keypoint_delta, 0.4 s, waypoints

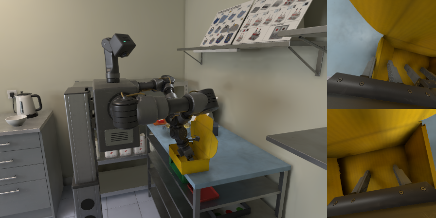R 154 612 1140, 38 92 11, 28 0 -96, 64. L 120 569 1283, 40 92 1, 26 -10 -96, 34. Base. Camera 1479, 0 25 97, 100 1 0

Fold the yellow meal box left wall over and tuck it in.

R503515501496502503498502495 L500509501503500518509495496 B500500500
